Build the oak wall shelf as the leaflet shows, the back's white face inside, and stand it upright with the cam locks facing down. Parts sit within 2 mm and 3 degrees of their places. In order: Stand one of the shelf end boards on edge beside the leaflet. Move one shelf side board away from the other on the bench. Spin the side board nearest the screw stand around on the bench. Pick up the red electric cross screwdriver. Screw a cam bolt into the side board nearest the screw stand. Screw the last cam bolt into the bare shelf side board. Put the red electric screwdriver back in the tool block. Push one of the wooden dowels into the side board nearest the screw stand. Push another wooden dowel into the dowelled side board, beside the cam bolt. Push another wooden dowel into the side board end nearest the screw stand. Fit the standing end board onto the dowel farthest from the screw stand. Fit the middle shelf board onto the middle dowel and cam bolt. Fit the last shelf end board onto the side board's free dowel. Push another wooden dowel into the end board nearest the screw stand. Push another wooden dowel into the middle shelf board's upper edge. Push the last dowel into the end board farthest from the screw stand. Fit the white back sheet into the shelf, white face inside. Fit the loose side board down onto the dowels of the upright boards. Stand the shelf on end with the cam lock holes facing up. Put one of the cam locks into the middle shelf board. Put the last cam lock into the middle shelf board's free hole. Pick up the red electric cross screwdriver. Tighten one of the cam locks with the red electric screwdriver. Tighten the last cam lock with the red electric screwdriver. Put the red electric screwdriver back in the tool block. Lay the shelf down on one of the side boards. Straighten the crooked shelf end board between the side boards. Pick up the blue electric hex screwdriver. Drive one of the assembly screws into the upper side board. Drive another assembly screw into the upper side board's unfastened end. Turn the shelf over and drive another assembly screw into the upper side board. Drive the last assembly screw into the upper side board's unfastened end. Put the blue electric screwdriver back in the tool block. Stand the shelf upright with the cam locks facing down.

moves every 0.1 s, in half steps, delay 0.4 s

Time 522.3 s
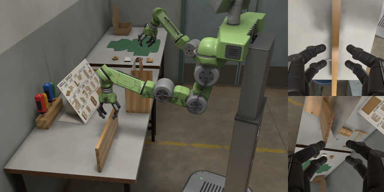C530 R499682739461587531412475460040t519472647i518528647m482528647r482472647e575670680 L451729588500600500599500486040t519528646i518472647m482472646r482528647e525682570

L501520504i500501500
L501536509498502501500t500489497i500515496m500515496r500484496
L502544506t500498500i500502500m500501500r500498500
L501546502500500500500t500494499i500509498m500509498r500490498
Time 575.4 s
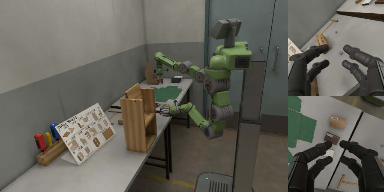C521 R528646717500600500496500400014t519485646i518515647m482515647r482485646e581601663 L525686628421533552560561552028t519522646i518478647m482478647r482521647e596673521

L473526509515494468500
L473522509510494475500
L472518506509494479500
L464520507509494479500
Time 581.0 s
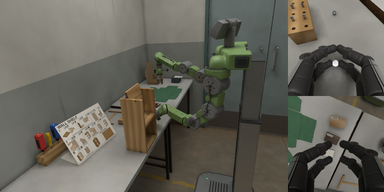C521 R528646717500600500496500400014t519485646i518515647m482515647r482485646e581601663 L494706641442561554568500573000t519507646i518494646m482486647r482512647e576666544

L540464481500512500500
L550454476500516500500
L561444471500520500500
L557450473501518498500
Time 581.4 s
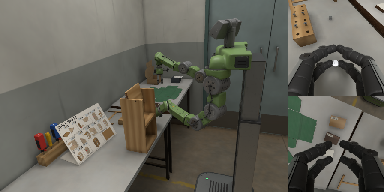C521 R528646717500600500496500400014t519485646i518515647m482515647r482485646e581601663 L500697638446562557573500568000t519507646i518494646m482486647r482512647e580667540

L546460478501514498500
L546460478500514500500
L553454475500516500500
L557448473500518500500
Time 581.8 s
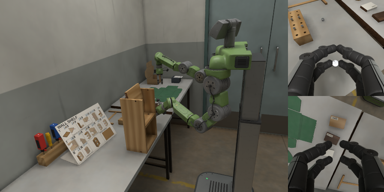C521 R528647717500600499496499400014t519485646i518515647m482515647r482485646e581601663 L511688634453561563580500560000t519507646i518494646m482486647r482512647e585667533

L558448472500518500500
L550456476500516500500
L540464481500514500500
L542464479501514498500
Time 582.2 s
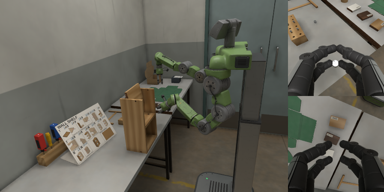C521 R528647717500600499496499400014t519485646i518515647m482515647r482485646e581601663 L522679629460561568586500550000t519507646i518494646m482486647r482512647e589667527

L546458478501514498500e509496489
L543460478498514499500e505498494
L538466481498512499500
L534470483500512500500
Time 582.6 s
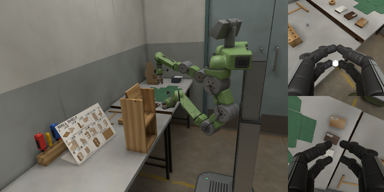C521 R528646717500600500496500400014t519485646i518515647m482515647r482485646e581601663 L533669624468561572592501540000t519507646i518494646m482486647r482512647e593666523

L534472483500510500500
L538468481500512500500
L542462479500514500500
L530474485
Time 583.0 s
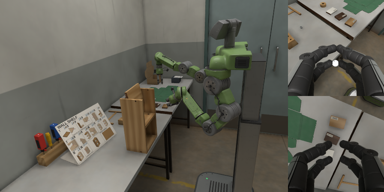C521 R528646717500600500496500400014t519485646i518515647m482515647r482485646e581601663 L542661620476561575595500531000t519507646i518494646m482486647r482512647e594665520

L512490494501504498500
hold
hold
hold
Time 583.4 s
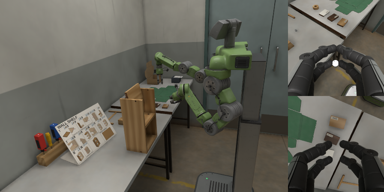C521 R528646717500600500496500400014t519485646i518515647m482515647r482485646e581601663 L550654617482561577597501522000t519507646i518494646m482486647r482512647e596663518

hold
B500500501
B503504509
B507511525
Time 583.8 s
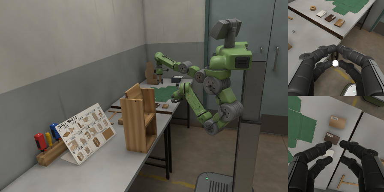C521 R528646717500600500496500400014t519485646i518515647m482515647r482485646e581601663 L551653617484561578598500521000t519507646i518494646m482486647r482512647e596662518

B511518542
B514524555
B516528564
L501498493500500500500 B517529567
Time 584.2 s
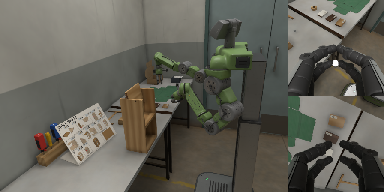C521 R525646715500600499498499400014t519485646i518515647m482515647r482485646e580601662 L550653615482561577597500522000t519507646i518494646m482486647r482512647e596662517

B516528564
B514525556
L508498503 B511519544
B507511528
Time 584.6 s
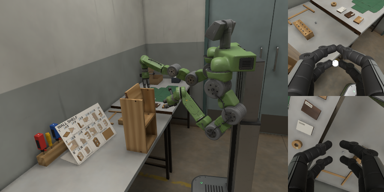C521 R488647685500600500515500401014t519485646i518515647m482515647r482485646e555601646 L530653591470561573592499539000t519507646i518494646m482486647r482512647e593662505

B503504512
hold
hold
hold
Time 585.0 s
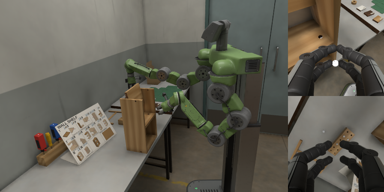C521 R462646654500600500530500405014t519485646i518515647m482515647r482485646e531601624 L517653567459561568585500552000t519507646i518494646m482486647r482512647e593662491

hold
hold
hold
hold
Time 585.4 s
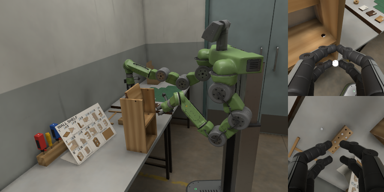C521 R461646653500600499531499405014t519485646i518515647m482515647r482485646e529601621 L517653567458561567585500553000t519507646i518494646m482486647r482512647e593662490

hold
hold
hold
hold
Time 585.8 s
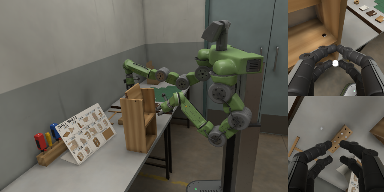C521 R460646652500600500531500405014t519485646i518515647m482515647r482485646e529601621 L516653566458561567585500553000t519507646i518494646m482486647r482512647e593662490

hold
L486500504
L469500514
L457500519
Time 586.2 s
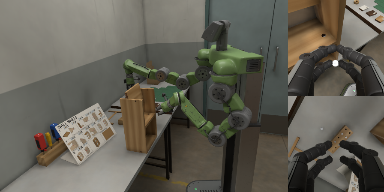C521 R460646653500600500531500405014t519485646i518515647m482515647r482485646e529601621 L517653567458561567585500553000t519507646i518494646m482486647r482512647e593662490

L450500522500498500500
L449500523
L450498522
L450500522
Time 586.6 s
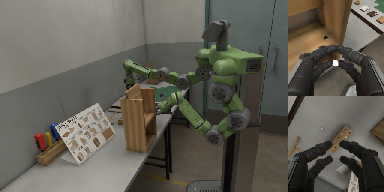C521 R460646653500600500531500405014t519485646i518515647m482515647r482485646e529601621 L512653569458561567585500553000t519507646i518494646m482486647r482512647e590662492

L451500520
L461508520
L474514517
L489516511502498501500
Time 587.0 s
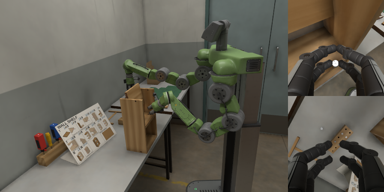C521 R460646653500600500531500405014t519485646i518515647m482515647r482485646e529601621 L500654574458562566584500554000t519507646i518494646m482486647r482512647e581660498

L499516502
hold
L502502497
hold
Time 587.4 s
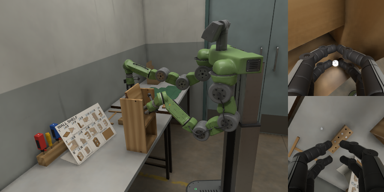C521 R460647653500600500531500405014t519485646i518515647m482515647r482485646e529601621 L492656579458562566584500554000t519507646i518494646m482486647r482512647e574659502

hold
Lr500494498
Lt500501500i500499500m500503499r500497499
Lt500507500i500493500m500499499r500502499
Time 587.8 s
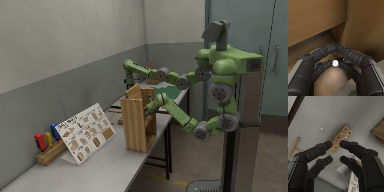C521 R460646653500600500531500405014t519485646i518515647m482515647r482485646e529601621 L492658579457561567584500554000t519507646i518494646m482486647r482512647e574660502

Lt500510501i500488501m500496500r500506500
Lt500509501m500495500r500506500
L501498498
Lt500502500i500497500m500496501r500502500
Lm500497501
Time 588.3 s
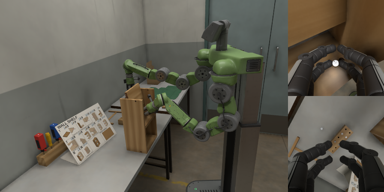C521 R460646653500600500531500405014t519485646i518515647m482515647r482485646e529601621 L492658579457561566584500554005t519512646i518491646m482486646r482514647e574660502

hold
hold
Lm500498500
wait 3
R501502498499512502500t500494500i500506500m500505500r500495500 L506484492
R498506499496522505500t500493500i500507500m500507500r500493500 L511472486m500500501
R498510499498526506500m500506500r500494500 L525476481m500501500
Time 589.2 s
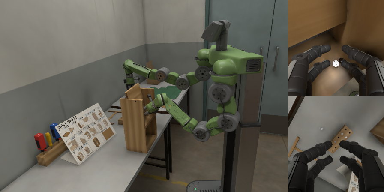C521 R460646653500600500531500405014t519485646i518515647m482515647r482485646e529601621 L492658579457561566584500554021t519519647i518482647m482480647r482519647e574660502

R498510499498528506500 L541486477m500502500
R497512500496532505500t500499500 L566492465
R497512500495534506500 L585496457e562514460
R497512500495534506500 L587500457e566512458
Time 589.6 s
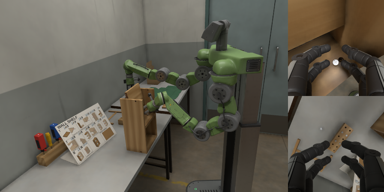C521 R460648653498600498521499402025t519480646i518520647m482520647r482480646e529601621 L494654577457561567584500554021t519519647i518482647m482480647r482519647e574659501

R497512500495534506500 L575500463e557508463
R494512501495532506500 L544500476
R494514501495528506500
R496510502496526505500
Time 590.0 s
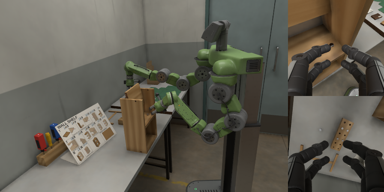C521 R458651653494600496497496400028t519478646i518522647m482522647r482478646e530603622 L508653570457561566584500555021t519519647i518482647m482481647r482519647e585661495

R499512502495526503500
R499512502495526503500
R500510500495528506500 L504498498
R500512500495532506500
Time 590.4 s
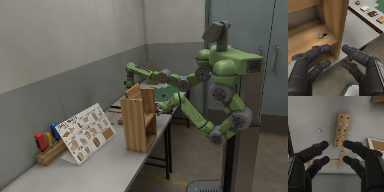C521 R457654654488599494475492404028t519478646i518522647m482522647r482478646e531605623 L516653566457561566584500554021t519519647i518482647m482481647r482519647e593662490

R499514502493534505500
R496516502492536507500
R498518503492536507500
R498516503493532505500
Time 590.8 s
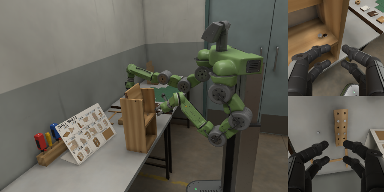C521 R456657655484598493456487411028t519478646i518522647m482522647r482478646e533608623 L516653566457561566584500554021t519519647i518482647m482481647r482519647e593662490

R499512502493528505500
R499512502493528505500 L502498497
R500514503492532507500
R501516506492534507500
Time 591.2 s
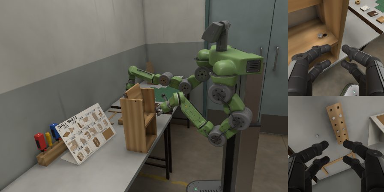C521 R455661656478597493435480427028t519478646i518522647m482522647r482478646e535611623 L516653566457561566584500554021t519519647i518482647m482481647r482519647e593662490

R502518504491534505500
R500514503491530505500
R499512502493528505500
R500514503492530507500
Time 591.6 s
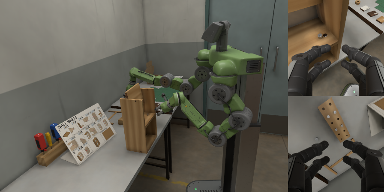C521 R454664657473596493421473445028t519478646i518522647m482522647r482478646e537614623 L516653566457561566584500554021t519519647i518482647m482481647r482519647e593662490

R500516503489532507500
R502518504489534507500
R502518504489534507500
R502516504491532505500
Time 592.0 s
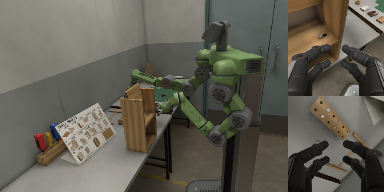C521 R453668658468594494412468466028t519478646i518522647m482522647r482478646e539617623 L516653566457561566584500554021t519519647i518482647m482481647r482519647e593662490

R502512504492528507500
R505514504492528507500
R505516504491528505500
R502508501493518505500
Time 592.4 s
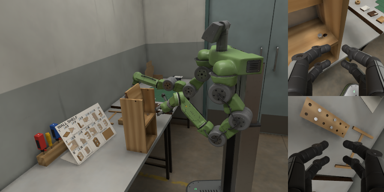C521 R453672659462592495408462492028t519478646i518522647m482522647r482478646e542621622 L516653566457561566584500554021t519519647i518482647m482481647r482519647e593662490

hold
hold
R502498497500500500500
hold
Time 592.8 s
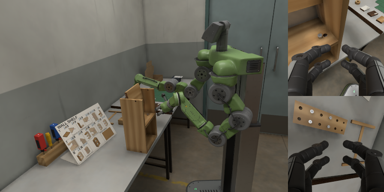C521 R453675660458591497410458513028t519478646i518522647m482522647r482478646e545625621 L516653566457561566584500554021t519519647i518482647m482481647r482519647e593662490

hold
hold
R503496500
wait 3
R502506501496514502500e504498498 Le507486495
R503514502491526505500
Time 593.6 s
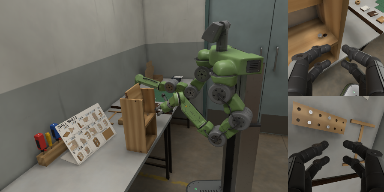C521 R453675661457590497411458514028t519478646i518522647m482522647r482478646e545625621 L516653566457561566584500554021t519519647i518482647m482481647r482519647e593662490

R505516504489528507500
R505516504491526508500
R503514505491530508500
R506518505488532509500
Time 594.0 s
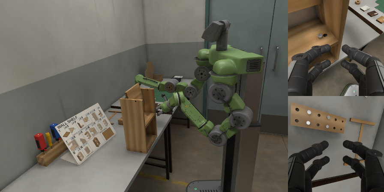C521 R453676661456590498412457521028t519478646i518522647m482522647r482478646e546625621 L516653566457561566584500554021t519519647i518482647m482481647r482519647e593661489

R506516505488530509500
R508514503488528509500
R508514503488528509500
R506516505488528509500
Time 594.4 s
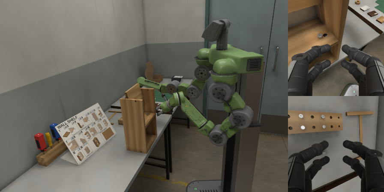C521 R453680662451587501420455540028t519478646i518522647m482522647r482478646e549629620 L516653566457561566584500554021t519519647i518482647m482481647r482519647e594661489

R506516505489530511500
R508518503487530510500
R509518502488526509500
R508512503490524510500
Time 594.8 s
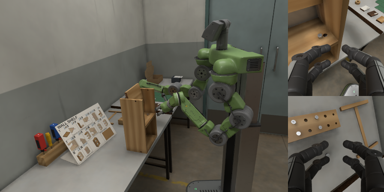C521 R454684664446584504436456562028t519478646i518522647m482522647r482478646e552632619 L516653566457561566584500554021t519519647i518482647m482481647r482519647e594661489

R508514503489526511500
R509516505489528511500
R510516503487526510500
R509514502490522510500
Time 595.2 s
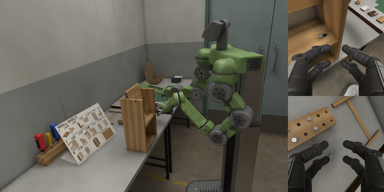C521 R455688665442581508453458578028t519478646i518522647m482522647r482478646e556636617 L516653566457561566584500554021t519519647i518482647m482481647r482519647e594660489

R509514505489524511500
R510516503486526512500
R510514503489526511500
R510514503489522511500
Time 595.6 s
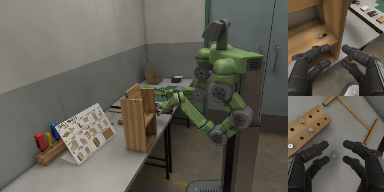C521 R457691667438577513473463589028t519478646i518522647m482522647r482478646e559639615 L516653566457561566584500554021t519519647i518482647m482481647r482519647e594661489

R510516503487522513500
R512516504487526513500
R512516501489524511500
R510514500489522511500
